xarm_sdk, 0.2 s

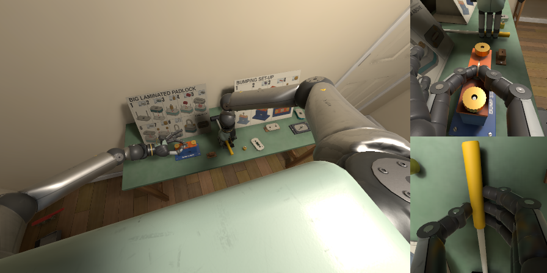R 463 -260 875, -6 -12 -99, 1 99 -12, 12, tips 0 -16 144, 23 13 146, 0 13 146, -23 14 146. L 482 -4 952, 7 -95 -31, -100 -6 -4, 0, tips 0 7 145, 23 -78 145, 0 -6 146, -23 -78 145. Base. Head -16 58. Camera 120 -20 1600, 50 -15 -85, -28 -96 0
right.set_servo_cartesian([463.2, -259.9, 874.9, -173.0, -3.2, 179.2])
right.set_gripper_position(79)
right.move_thumb(0.0, -16.2, 144.3)
right.move_index(23.0, 13.2, 146.1)
right.move_middle(0.0, 13.3, 146.1)
right.move_ring(-23.0, 13.7, 146.3)
left.set_servo_cartesian([482.1, -3.8, 952.4, -172.9, -71.9, -93.3])
left.set_gripper_position(0)
left.move_thumb(0.0, 6.7, 144.6)
left.move_index(23.0, -77.6, 144.9)
left.move_middle(0.0, -6.3, 146.5)
left.move_ring(-23.0, -78.2, 145.0)
base.move(0.0, 0.0, 0.0)
head.move(-16.4, 58.5)

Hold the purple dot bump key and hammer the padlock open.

right.set_servo_cartesian([464.3, -259.2, 873.0, -168.7, -3.4, 177.5])
right.set_gripper_position(0)
right.move_thumb(0.0, 4.4, 134.6)
right.move_index(23.0, 1.6, 141.6)
right.move_middle(0.0, 0.0, 140.7)
right.move_ring(-23.0, 3.6, 142.2)
left.set_servo_cartesian([482.5, -2.9, 951.5, -172.9, -71.9, -93.3])
left.set_gripper_position(2)
left.move_thumb(0.0, -14.5, 132.5)
left.move_index(23.0, -77.4, 144.9)
left.move_middle(0.0, 25.7, 125.5)
left.move_ring(-23.0, -78.1, 145.1)
head.move(-16.2, 58.4)
